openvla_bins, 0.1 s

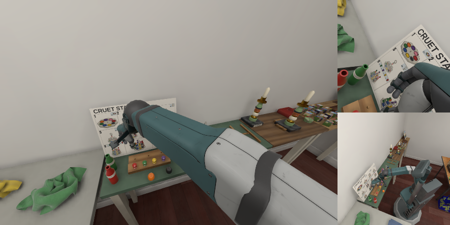R -171 134 490, 3 81 58, -72 -39 58, 28, tips 15 25 124, 24 68 125, 7 68 125. Base. Camera 570, 0 -83 -55

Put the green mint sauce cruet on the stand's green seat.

110 132 130 128 124 124 73 128 128 128 128 128 128 128 128 128 128 128 128
